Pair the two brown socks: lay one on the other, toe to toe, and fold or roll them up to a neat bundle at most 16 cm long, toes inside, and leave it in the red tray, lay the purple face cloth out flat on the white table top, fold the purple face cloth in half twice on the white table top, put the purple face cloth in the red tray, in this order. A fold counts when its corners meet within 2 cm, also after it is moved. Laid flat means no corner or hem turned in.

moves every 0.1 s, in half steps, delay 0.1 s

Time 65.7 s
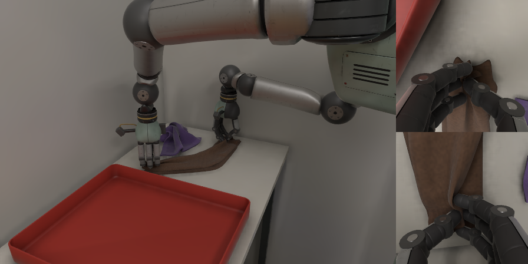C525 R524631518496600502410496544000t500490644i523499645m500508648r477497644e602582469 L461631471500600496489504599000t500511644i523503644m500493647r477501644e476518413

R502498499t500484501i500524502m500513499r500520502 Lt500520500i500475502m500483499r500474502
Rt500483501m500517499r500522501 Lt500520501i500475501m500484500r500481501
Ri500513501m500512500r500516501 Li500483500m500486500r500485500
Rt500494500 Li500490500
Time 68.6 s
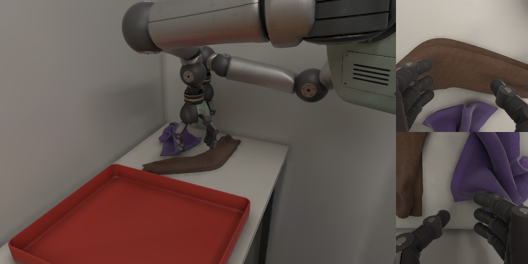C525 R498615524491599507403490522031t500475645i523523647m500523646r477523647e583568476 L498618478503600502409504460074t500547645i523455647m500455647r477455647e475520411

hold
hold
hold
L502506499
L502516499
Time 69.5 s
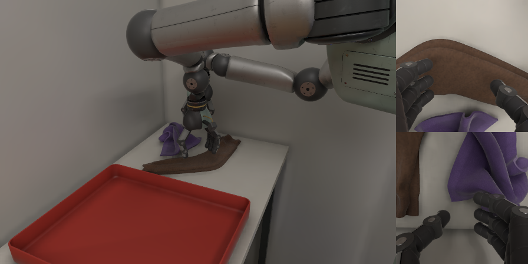C525 R498615524490599507403489521031t500475645i523523647m500523646r477523647e582567476 L499624478503600501412504453074t500547645i523455647m500455647r477455647e477524413

L502532499
L502526499
L502516499
L503510500502502499500
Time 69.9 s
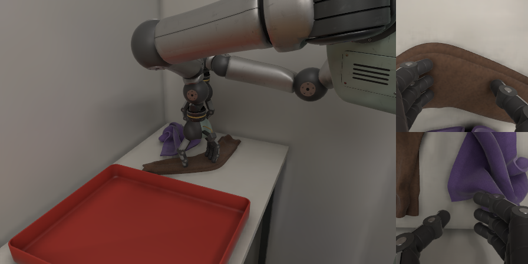C525 R498615524490599507403489521031t500475645i523523647m500523646r477523647e582567476 L499632478503600501412504453074t500547645i523455647m500455647r477455647e479528413

hold
L502502499500500500500
Lt500496500i500503500m500503500r500503500
Lt500495500i500505500m500505500r500505500
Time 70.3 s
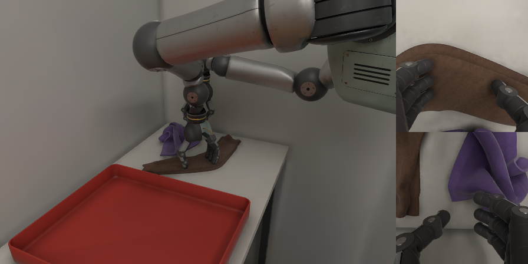C525 R498615524490599507403489521031t500475645i523523647m500523646r477523647e582567476 L499633478503600502411504454074t500547645i523455647m500455647r477455647e479529413

Lt500495500
L503502497t500495500i500505500m500505500r500505500
Lt500495500i500505500m500505500r500505500
Lt500495500i500505500m500505500r500505500
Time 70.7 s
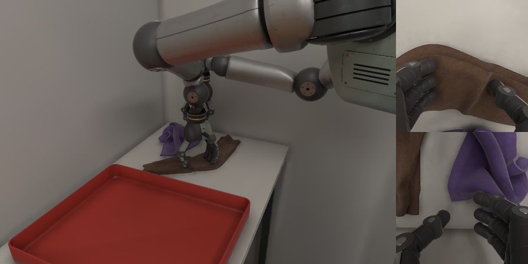C525 R498615524490599507403489521031t500475645i523523647m500523646r477523647e582567476 L499633478503600502411503454066t500544645i523460647m500460647r477460647e479529414

Lt500495500i500505500m500505500r500505500
Lt500495501i500505500m500505500r500505500
Lt500495501i500505500m500505500r500505500
Lt500495500i500505500m500505500r500505500
Lt500495500i500505500m500505500r500505500
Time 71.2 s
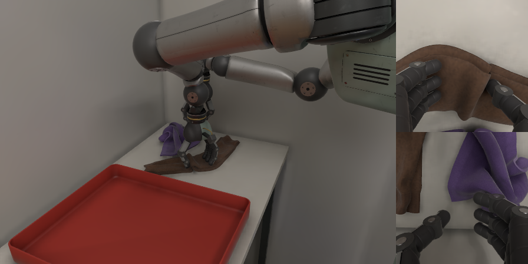C525 R498615524490599507403489521031t500475645i523523647m500523646r477523647e582567476 L499633478503600502411503454056t500540645i523466647m500466647r477466647e479529413

Lt500495500i500505500m500505500r500505500
Lt500495500i500505500m500506500r500506500
Lt500495500i500505500m500506500r500506500
Lt500495500i500505500m500506500r500506500
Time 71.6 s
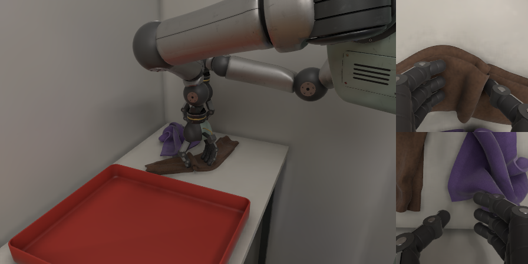C525 R498615524490599507403489521031t500475645i523523647m500523646r477523647e582567476 L499633478503600502411503454047t500537645i523472647m500472647r477471647e479529413

Lt500495500i500505500m500506500r500506500
Lt500495500i500505500m500506500r500506500
Lt500495500i500505500m500506500r500506500
Lt500495500i500505500m500506500r500506500
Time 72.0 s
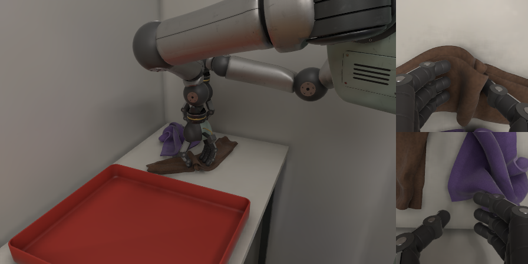C525 R498615524490599507403489521031t500475645i523523647m500523646r477523647e582567476 L499633478503600502411503454037t500533645i523477647m500478647r477478647e479529413

Lt500495500i500505500m500506500r500506500
Lt500495500i500505500m500506500r500506500
Lt500495500i500505500m500506500r500506500
Lt500495500i500505500m500506500r500506500
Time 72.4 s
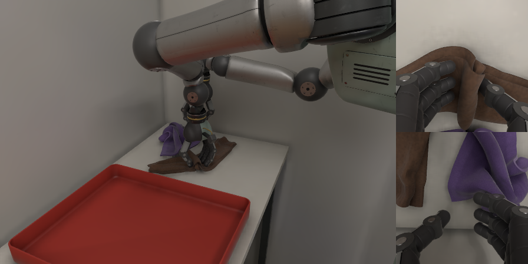C525 R498615524490599507403489521031t500475645i523523647m500523646r477523647e582567476 L499633478503600502411504454026t500528645i523483647m500485647r477484647e479529413

Lt500495500i500505500m500506500r500506500
Lt500495500i500505500m500506499r500506499
Lt500495500i500505500m500506499r500506499
Lt500495500i500505500m500506500r500506500
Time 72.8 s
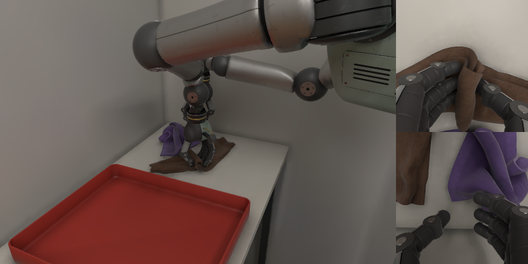C525 R498615524490599507403489521031t500475645i523523647m500523646r477523647e582567476 L499633478503600502411504454014t500523645i523489647m500491647r477491647e479529413

Lt500495500i500505500m500505500r500505500
Lt500495500i500505500m500505500r500505500
Lt500495500i500505500m500505500r500505500
Lt500499500i500503500m500502499r500501500
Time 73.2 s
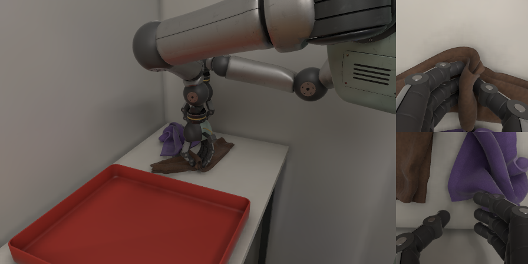C525 R498615524490599507403489521031t500475645i523523647m500523646r477523647e582567476 L499633478503600502411504454007t500520645i523495647m500495647r477496647e479529413

Lt500493498i500503499m500505498r500504498
Lt500488496i500505498m500508497r500506497
Lt500484494i500506497m500510496r500508496
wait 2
L502496496
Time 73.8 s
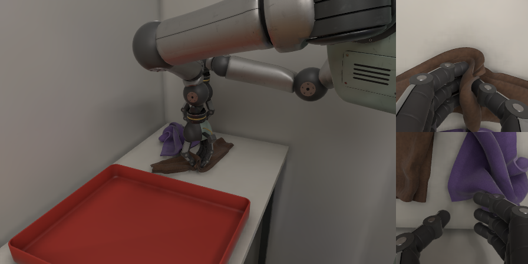C525 R498615524490599507403489521031t500475645i523523647m500523646r477523647e582567476 L499633478503600502411504454005t500519645i523500646m500496648r477501646e479529413

L502486496
L502468499
L502450499r500504498
L503434497
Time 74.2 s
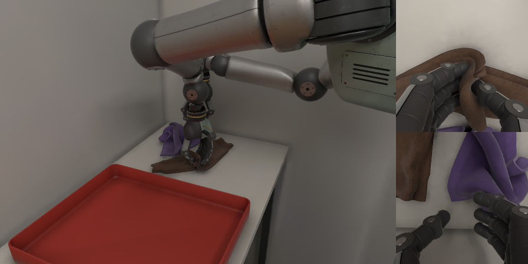C525 R497615524490599507403489521031t500475645i523523647m500523646r477523647e582567476 L499630478504600502411504454005t500518645i523500645m500496648r477502645e478527413

L503422497e488444505
L502410499498500501500e491424511
L503404500e495412512
L503400500497500503500e500400513
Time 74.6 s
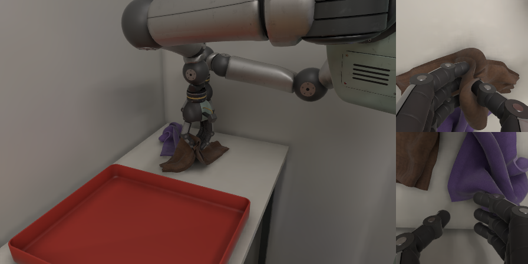C525 R498615524490599507403489521031t500475645i523523647m500523646r477523647e582567476 L499614478503600502411504454005t500518645i523500645m500496648r477502645e475516412

L502398499e508388509
L503402497498500501500e513390503
L502400499498500501500e513410497
L502404499498500501500e516424497
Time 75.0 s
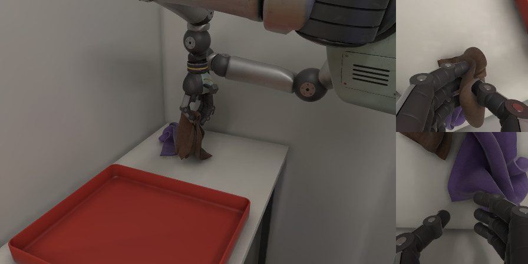C525 R498615524490599507403489521031t500475645i523523647m500523646r477523647e582568476 L499592478502600501411502454005t500518645i523500645m500496648r477502645e476492413

L503414500498500501500e519432497
L503432500e517448499
L502456499498500501500e514466501
L502478499e510480502
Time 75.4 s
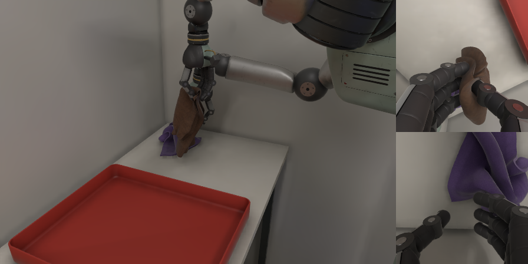C525 R498615524490599507403489521031t500475645i523523647m500523646r477523647e582567476 L499574478501600500411501454005t500518645i523500645m500496648r477502645e479477411

L502492499
hold
hold
hold
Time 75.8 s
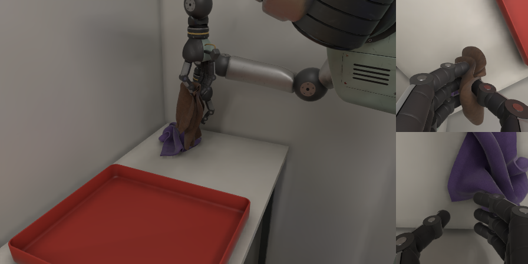C525 R498615524490599507403489521031t500475645i523523647m500523646r477523647e582567476 L499571478501600500411500454005t500518645i523500645m500496648r477502645e480474411

hold
hold
hold
hold
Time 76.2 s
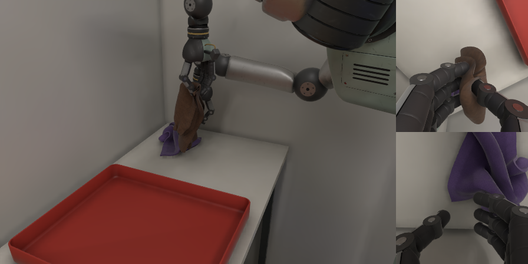C525 R498615524490599507403489521031t500475645i523523647m500523646r477523647e582567476 L499571478501600500411500454005t500518645i523500645m500496648r477502645e480474411

hold
hold
hold
hold
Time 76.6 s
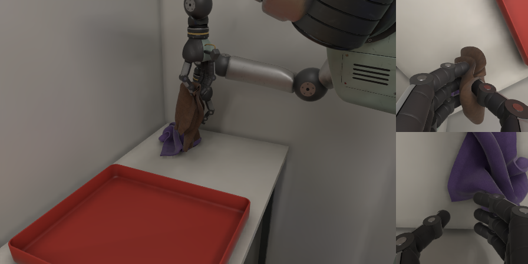C525 R498615524490599507403489521031t500475645i523523647m500523646r477523647e582567476 L499571478501600500411500454005t500518645i523500645m500496648r477502645e480474411

hold
hold
hold
hold
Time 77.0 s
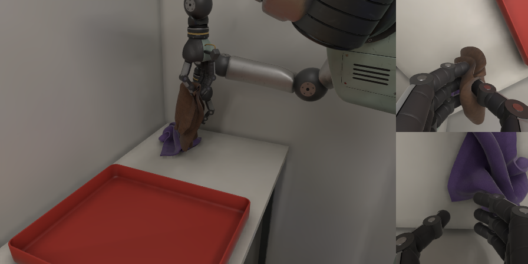C525 R498615524490599507403489521031t500475645i523523647m500523646r477523647e582567476 L499571478501600500411500454005t500518645i523500645m500496648r477502645e480474411

hold
hold
hold
hold
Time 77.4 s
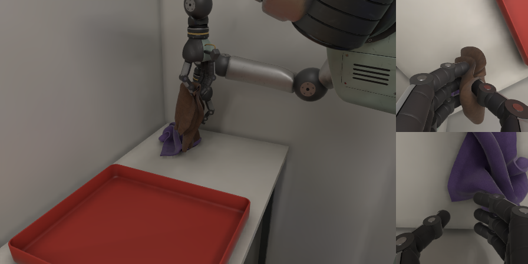C525 R498615524490599507403489521031t500475645i523523647m500523646r477523647e582567476 L499571478501600500411500454005t500518645i523500645m500496648r477502645e480474411

hold
hold
hold
hold
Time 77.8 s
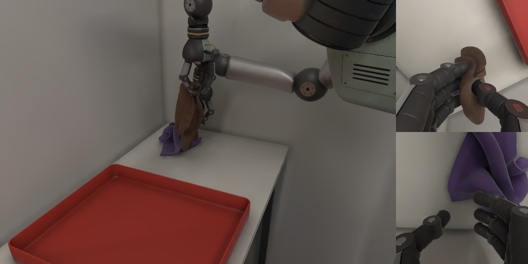C525 R498615524490599507403489521031t500475645i523523647m500523646r477523647e582567476 L499571478501600500411500454005t500518645i523500645m500496648r477502645e480474411

hold
hold
hold
hold
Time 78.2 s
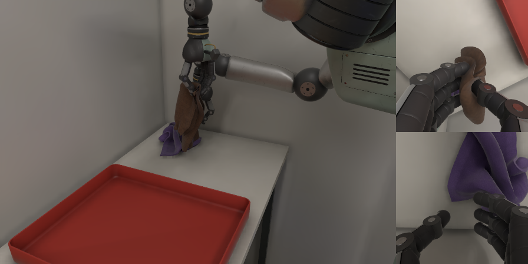C525 R498615524490599507403489521031t500475645i523523647m500523646r477523647e582567476 L499571478501600500411500454005t500518645i523500645m500496648r477502645e480474411

hold
L490498488501502502500
L474498475501504502500
L451498457500508500500
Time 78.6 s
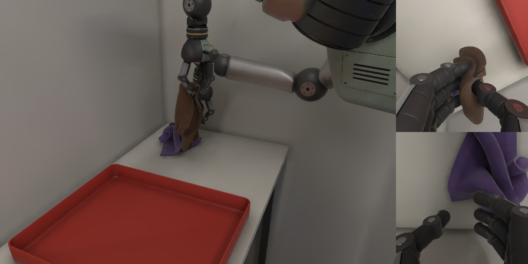C525 R498615524490599507403489521031t500475645i523523647m500523646r477523647e582567476 L497571477500600500411500455005t500518645i523500645m500496648r477502645e479474410

L434500443500512500500
L421500433500516500500
L418498430498516501500e474496431
L418498430498516501500e479494434
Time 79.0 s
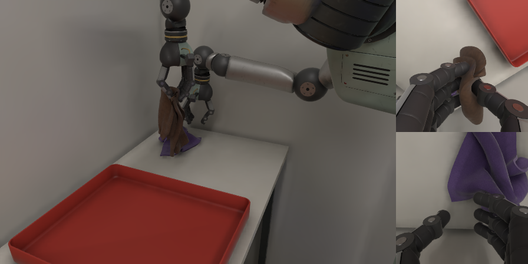C525 R497615524490599507403489521031t500475645i523523647m500523646r477523647e582567476 L482572464500600500407500464005t500518645i523500645m500496648r477502645e472474397

L418498430500516500500e481498433
L417496431500514500500
L418498430498514501500
L420498432498516501500
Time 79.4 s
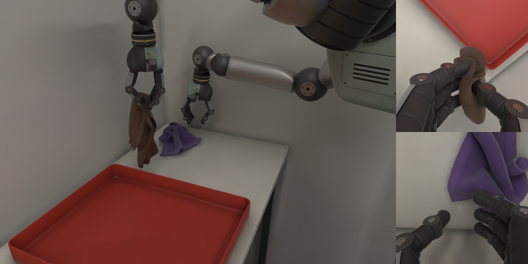C525 R497615524490599507403489521031t500475645i523523647m500523646r477523647e582567476 L463571449501600500403501474005t500518645i523500645m500496648r477502645e468474381

L420498432498516501500
L417496431500516500500e497502456
L420498432501516502500e499500462
L420498432500516503500
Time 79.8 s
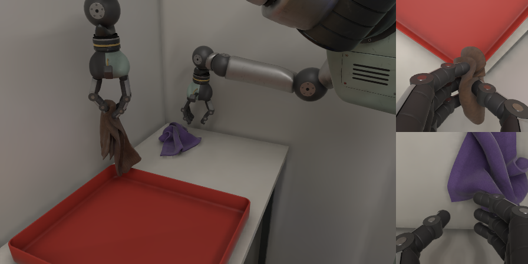C525 R497615524490599507403489521031t500475645i523523647m500523646r477523647e582567476 L445572434501600500401501486005t500518645i523500645m500495648r477502645e466475368

L424500433498514501500
L442508439498512501500e493528472
L468518449498510501500
L501534460
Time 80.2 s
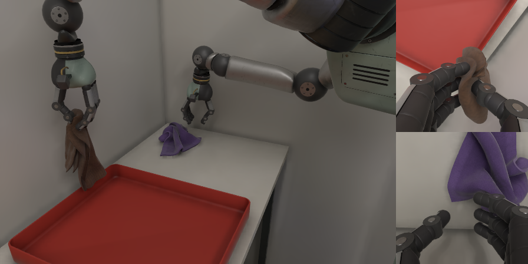C525 R497615524490599507403489521031t500475645i523523647m500523646r477523647e582567476 L430573420501600500400501496005t500518645i523501645m500495648r477502645e466478359

L531546469501504502500
L549552475501502502500e495540463
L553550479e496540470
L556550480
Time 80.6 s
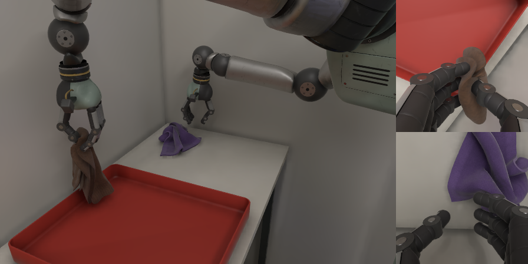C525 R498615524490599507403489521031t500475645i523523647m500523646r477523647e582567476 L436584413500600500400500499005t500518645i523501645m500495648r477502645e465485351

L557546481
L557542481500500497500e499534477
L559542480e499538480
L559542480e500530482
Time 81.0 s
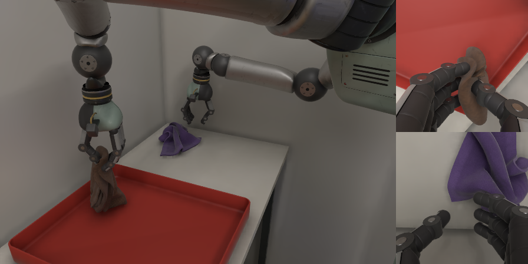C525 R497615524490599507403489521031t500475645i523523647m500523646r477523647e582567476 L448594409501600500400501498005t500518645i523501645m500495648r477502645e465492345

L557542481e502526483
L557542481500500497500e502530483
L557540481e502530490
L554538484e501528489
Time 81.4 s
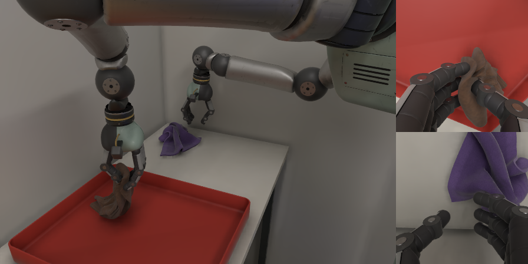C525 R497615524490599507403489521031t500475645i523523647m500523646r477523647e582567476 L460604405502600500400502498005t500518645i523501645m500495648r477502645e465498340

L551536483e502530493
L538526486e502518499
L526518491
L515506496
